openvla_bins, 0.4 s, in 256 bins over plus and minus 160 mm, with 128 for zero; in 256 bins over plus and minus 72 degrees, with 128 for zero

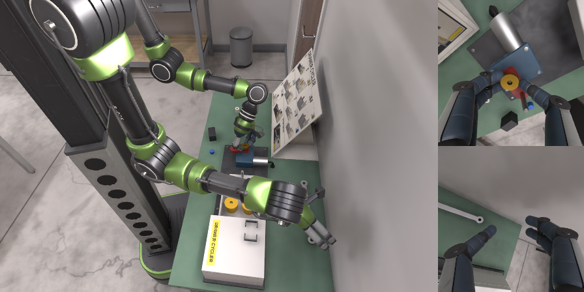R 266 232 702, 65 63 42, 24 35 -91, 48, tips 0 -33 145, 12 32 147, -12 32 147. L 103 -2 1067, 8 63 77, -72 57 -39, 24, tips 0 21 144, 12 -21 146, -12 -20 147. Base. Camera 901, -8 -64 -76

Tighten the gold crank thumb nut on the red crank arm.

128 128 128 128 128 128 98 128 128 128 128 128 128 128 128 128 129 128 128 121 71 59 54 128 128 128 128 128 128 128 127 128 128 128 128
